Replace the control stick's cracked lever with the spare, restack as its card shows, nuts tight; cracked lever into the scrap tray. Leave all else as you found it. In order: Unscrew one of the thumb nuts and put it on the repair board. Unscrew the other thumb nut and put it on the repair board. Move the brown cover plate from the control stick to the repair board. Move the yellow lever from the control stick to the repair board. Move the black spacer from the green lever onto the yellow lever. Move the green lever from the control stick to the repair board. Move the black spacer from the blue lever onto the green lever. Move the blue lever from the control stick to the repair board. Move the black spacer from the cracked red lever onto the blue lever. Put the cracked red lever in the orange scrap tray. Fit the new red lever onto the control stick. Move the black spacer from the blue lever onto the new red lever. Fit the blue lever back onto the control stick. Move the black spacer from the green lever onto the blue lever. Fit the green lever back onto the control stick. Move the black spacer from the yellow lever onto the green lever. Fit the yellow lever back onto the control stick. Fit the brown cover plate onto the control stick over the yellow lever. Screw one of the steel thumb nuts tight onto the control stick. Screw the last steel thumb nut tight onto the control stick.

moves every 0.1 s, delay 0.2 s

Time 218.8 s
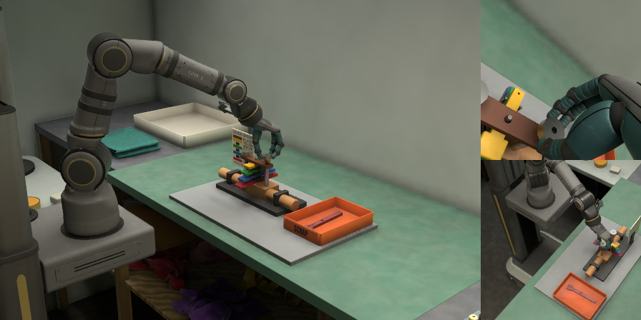C520 R516640643500600500591501541020t513522604i521554606m505555605e427564599

R500503500t501508498i499495499m500497499
R500505499t499500500i500499500m500499500
R500505499t500499500i500501500m500501500
Rt500499500i500502500m500502500
Rt501499500i500502500m500502500
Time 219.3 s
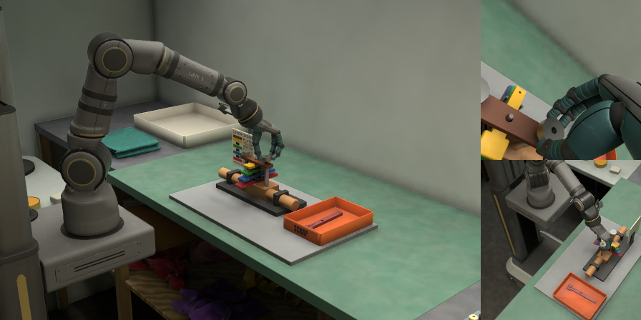C520 R516641643500600500591500541023t513520605i521555606m505556605e427564599

Rt500498500i500503500m500503500
Rt500493500i500509500m500507500
Rt500495500i499508500
Ri499505499
Rt500499500m500502500
hold
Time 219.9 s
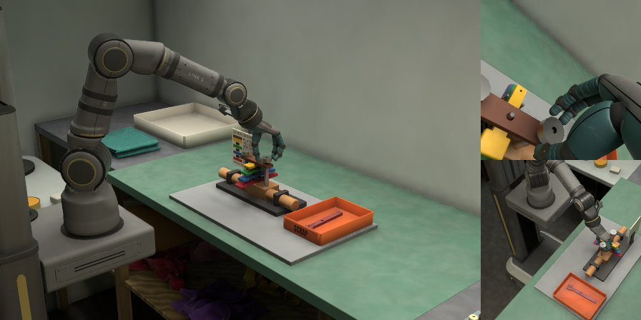C520 R515641643500600500591501541037t513514605i521564606m506563605e427565599

hold
R505500511
R510500520
R516501522
R520501517
R523500506t499503500
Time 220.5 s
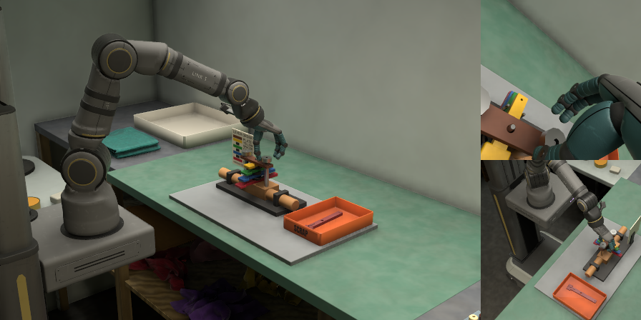C520 R518641648499600499591501541041t513511605i520565605m506565605e431566601

R523500496
R517500487t496504499
R510500480t494503499
R499501478t494500499
R490501481t495497500
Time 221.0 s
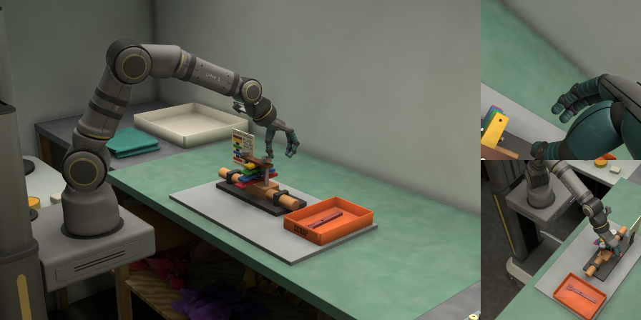C520 R526641647499600500591501541034t515518604i520565605m506565605e437568601

R483501488t496495501
R479501498t499493501
R481500508500500500500t501493501
R487500516t503494501
R496500521t506497501
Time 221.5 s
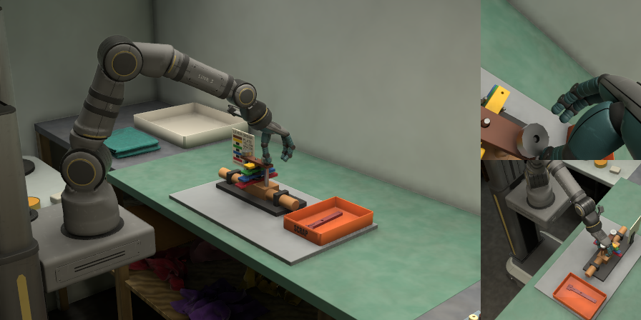C520 R521641642500600500591500541037t507516604i520565605m506565605e432566599

R506500521t508501501
R515500515t507505500
R521500507t504508500
R521500496t501509499
R517500487t498508499
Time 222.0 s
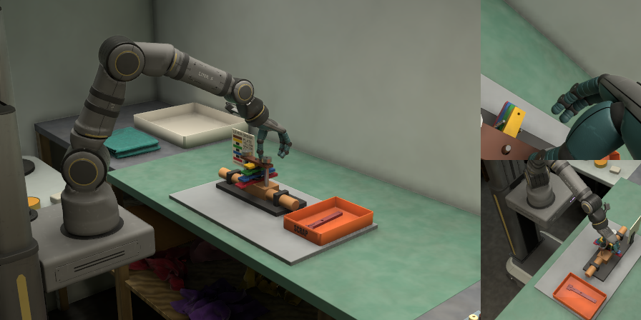C520 R521642650499600500591501541045t515507605i520565605m506565605e433567601

R509500480t496506499
R500500478t494502500
R490501482t494498500
R482501488t495495501
R479501499t497492501
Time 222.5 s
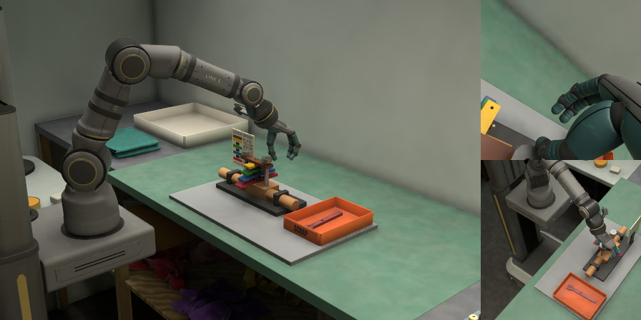C520 R525641644500600500591500541030t515522603i520565605m506565605e436568600

R480501509t500490502
R487500517t503491501
R495500522t507494501
R506500521t509500501
R515501516t508505501e517507502
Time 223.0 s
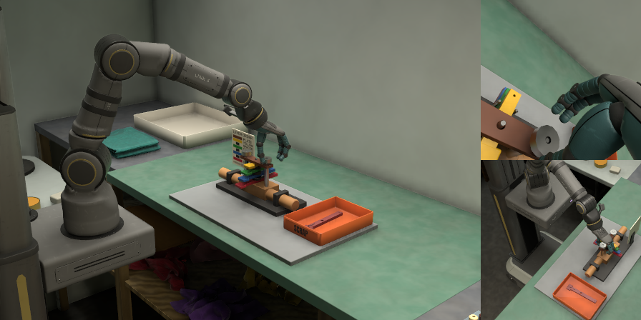C520 R518642646500600500591501541045t507507604i520565605m506565605e431566600

R521501505t505507500
R521500495t502508500
R516500486t499508499
R509500480t495506499
R498501479t493502500
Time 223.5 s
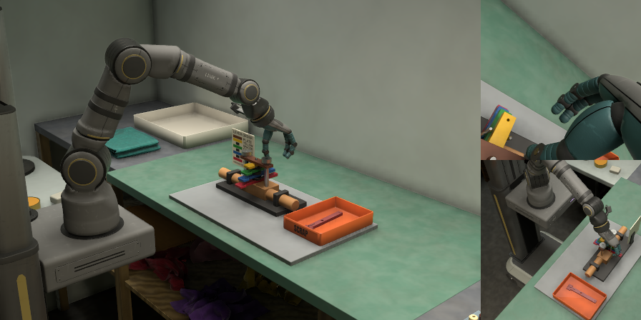C520 R524642649499600500591501541039t520513605i520565605m506565605e436568601

R489501481t492498500
R481501489t494494501
R477501499t497491501
R476500511t499490501
R477500517t503492501
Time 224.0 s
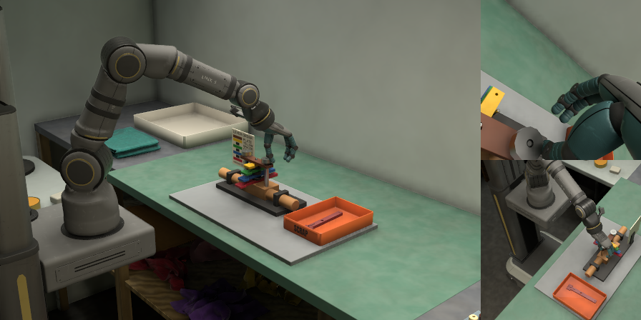C520 R522642642500600500591500541032t509521604i520565605m506565605e434567598

R484500510t507496501
R493500496t507499501
R499500490t503502500
R501500492t501503500
hold
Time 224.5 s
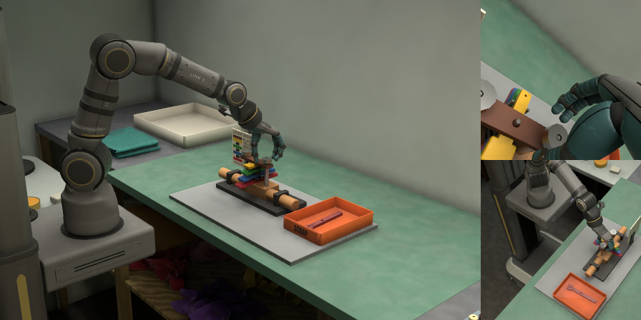C520 R515642645500600500591500541042t513510605i520565605m506565605e428565599

Rt500502500
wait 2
R505499510
R510499520
R516499522
R520500516
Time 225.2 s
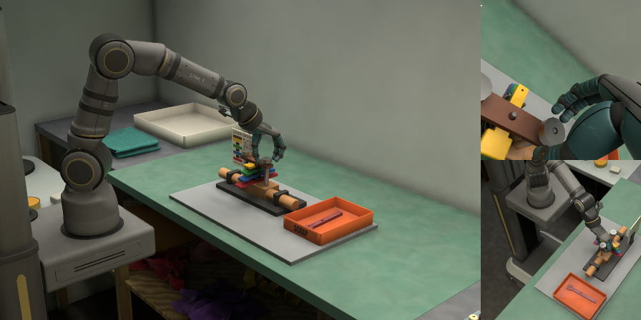C520 R516642645500600500591500541039t513514605i520565605m506565605e430565599

R523500505
R523501495t498504499
R517500485t496504499
R509500479t493503499
R497501478t493500500
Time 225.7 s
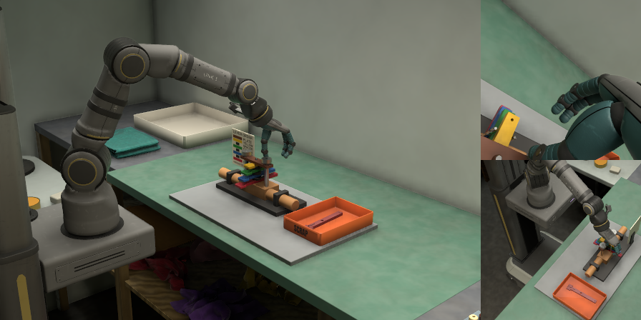C520 R524642649499600500591501541038t517515604i520565605m506565605e437568600

R487501482t494497500
R481501491t497495501
R479501501t499493501
R482500512t502493501
R488500520t505494501
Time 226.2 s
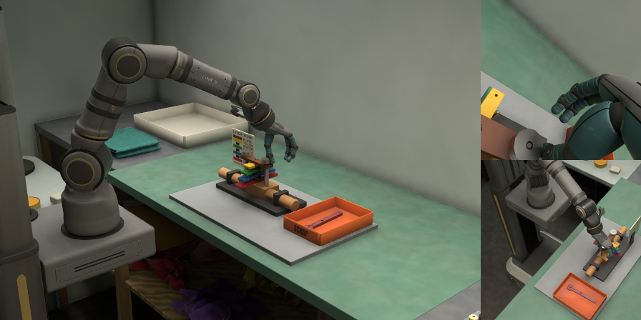C520 R522642642500600500591500541034t507518604i520565605m506565605e432566598

R498500527t507498501
R506500527t508502500
R501500514t506506500
R490500497t503505500
R487500481t500503500
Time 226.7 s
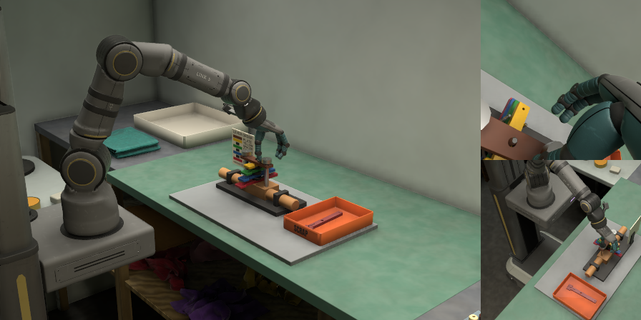C520 R519642650500600500591501541043t512509605i520565605m506565605e433567601

R491499473
R497500478t498501500
Rt499501500
R500500496
hold
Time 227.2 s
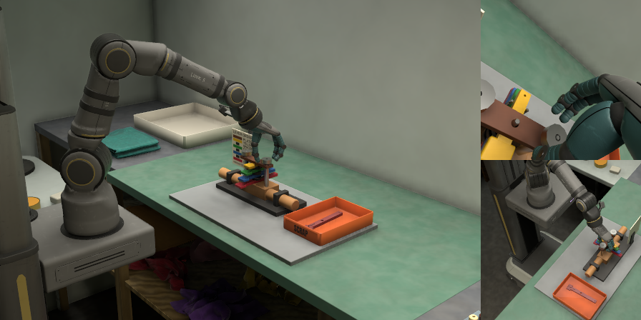C520 R516642644500600500591500541039t513513605i520565605m506565605e428565599

hold
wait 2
R501499500t500503500i500498500m500497500
Rt500505500i500496500m500495500
R501500500i500496500m500495500
Rt500505500i500496500m500495500
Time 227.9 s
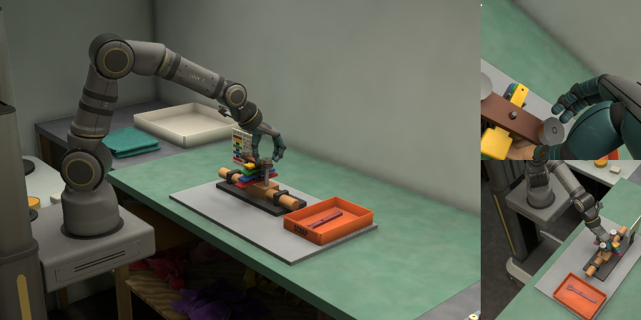C520 R516642643500600500591500541036t513515605i520564605m506563605e428565599

Rt500504500i500496500m500495500
Rt500504500i500496500m500495500
Rt500499500i500496500m500495500
Ri500496501m500499500
Ri500496500m500500499
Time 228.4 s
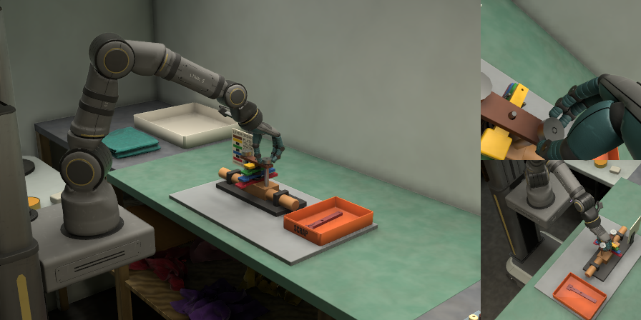C520 R516642643500600500591500541024t513520605i520557605m506556606e428565599

Ri500495500
R500500499500502500500t500510498i499496498m500494498
R500501499500512500500t501517495i499493497m499491497
R499501500500524500500t501518495i498492497m499491497
R500500500500533500500
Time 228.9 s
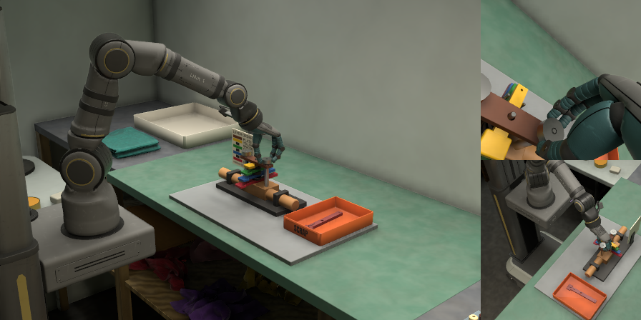C520 R516642643500600500592500540022t513520604i520555605m506555605e428565599

R500499500500534499500t501517496i498491498m500491497
R501499499500525499500t502519494i499489497m500489496
R501499500500514499500t502521493i498488496m500488495
Rt503522492i498488496
Rt502516495i498491497m500491496
